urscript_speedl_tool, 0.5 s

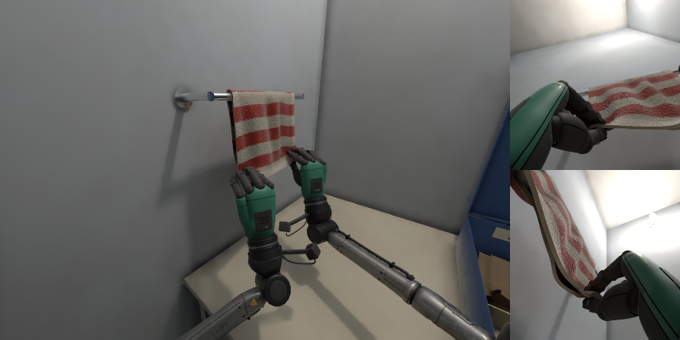R 105 151 534, -30 -35 89, 11 -94 -33, 2, tips 17 36 126, 23 53 127, 9 52 127, -13 47 122, -28 49 110. L -13 155 401, -32 -33 89, -11 94 31, 0, tips 16 -35 125, 21 -50 126, 5 -48 126, -13 -47 122, -27 -49 110. Base. Head 5 5. Camera 460, -1 34 94, 100 2 0

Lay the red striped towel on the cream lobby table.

speedl(in_tool([-0.021, 0.029, -0.038, 0.15, 0.00, 0.00]), a=5) # right
rq_move(255) # right
set_thumb([0.000, 0.000, 0.000]) # right
set_index([0.000, 0.000, 0.000]) # right
set_middle([0.000, 0.000, 0.000]) # right
set_ring([0.000, 0.000, 0.000]) # right
set_little([0.000, 0.000, 0.000]) # right
speedl(in_tool([0.021, -0.027, -0.040, -0.14, 0.03, 0.00]), a=5) # left
rq_move(255) # left
set_thumb([0.000, 0.000, 0.000]) # left
set_index([0.000, 0.000, 0.000]) # left
set_middle([0.000, 0.000, 0.000]) # left
set_ring([0.000, 0.000, 0.000]) # left
set_little([0.000, 0.000, 0.000]) # left
set_base([0.000, 0.000, 0.000])
set_head([0.00, 0.00])
